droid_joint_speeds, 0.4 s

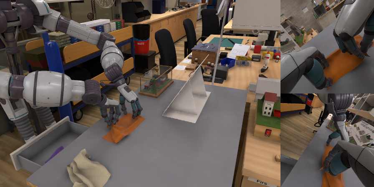R joints 77 36 -90 79 104 -47 -48, 710 -69 894, 0 0 -100, 19 98 0, 0, tips 22 47 154, 30 66 155, 6 64 154. L joints 65 34 -80 91 33 -59 57, 745 72 873, 0 0 -100, -99 16 0, 44, tips 21 -26 153, 30 -90 155, 6 -90 154. Torso joints 569. Base. Camera 1278 -839 1506, -41 80 -44, 90 44 -3

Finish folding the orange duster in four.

[0.00, -0.01, 0.00, -0.01, 0.01, 0.00, -0.01, 1.00, 0.000, 0.000, 0.000, 0.000, 0.000, 0.000, 0.000, 0.000, 0.000, -0.02, -0.01, 0.00, -0.03, -0.01, 0.02, -0.01, 0.63, 0.000, 0.000, 0.000, 0.000, 0.000, 0.000, 0.000, -0.003, 0.001, -0.001, 0.000, 0.000, 0.000]
